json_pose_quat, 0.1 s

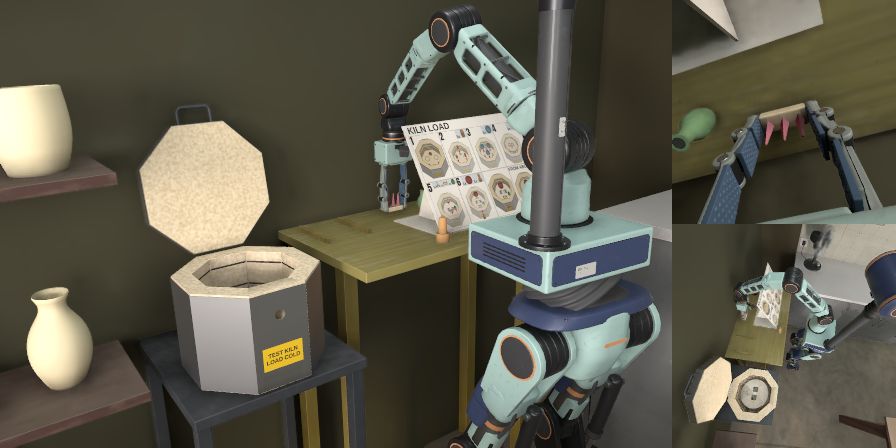R 604 40 949, 5 0 -100, -9 100 -1, 52. Base. Camera -823 891 1370, 87 -40 -28, -43 -90 -5
{"arm": {"position": [0.604, 0.040, 0.949], "rotation": [0.023, -0.046, 0.999, -0.003], "gripper": 0.052}, "base": [0.000, 0.000, 0.000]}

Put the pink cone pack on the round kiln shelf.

{"arm": {"position": [0.597, 0.054, 0.965], "gripper": 0.043}}
